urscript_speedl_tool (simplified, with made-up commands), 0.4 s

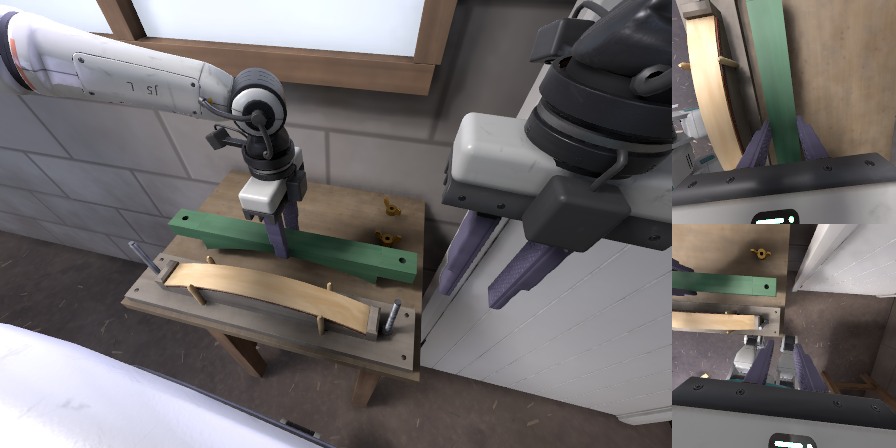R 141 248 136, 0 100 0, 95 0 -32, 37. L -91 397 316, 0 100 0, 24 0 97, 45. Base. Head 18 48. Camera 471, 0 74 67, 100 0 0

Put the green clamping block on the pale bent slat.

right: speedl(in_tool([0.000, 0.000, 0.000, 0.00, 0.00, 0.00]), a=5)
right: rq_move(181)
left: speedl(in_tool([0.007, -0.032, -0.181, 0.00, 0.00, 0.00]), a=5)
left: rq_move(186)
set_base([0.000, 0.000, 0.000])
set_head([0.00, 0.00])
